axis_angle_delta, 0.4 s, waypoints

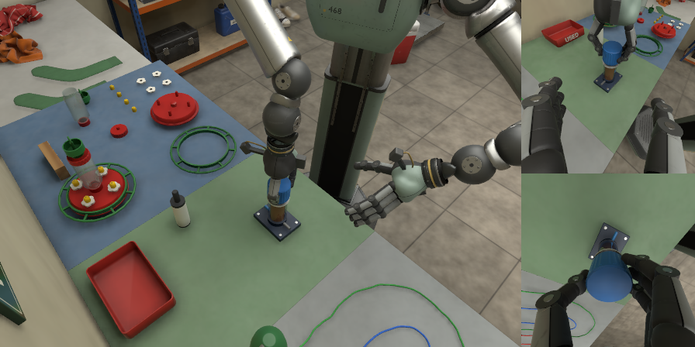R 558 -13 149, -1 1 -100, -99 -16 1, 51, tips 0 -33 144, 23 28 146, 0 35 147, -23 26 146. L 521 167 206, 19 -80 -58, -97 -24 1, 126, tips 0 76 145, 23 -74 147, 0 -74 147, -23 -74 147. Base. Camera 1077 196 862, -58 -29 -76, -45 89 0

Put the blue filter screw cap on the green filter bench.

right position: -0.2 0.0 0.1; rotation: 0.01 -0.02 1.00 51.3; gripper: 3.6; thumb: 0.0 2.7 -0.9; index: 0.0 -1.1 -0.3; middle: 0.0 -2.1 -0.5; ring: 0.0 -0.9 -0.2
left position: 0.0 0.0 0.0
base: 0.0 0.0 0.0
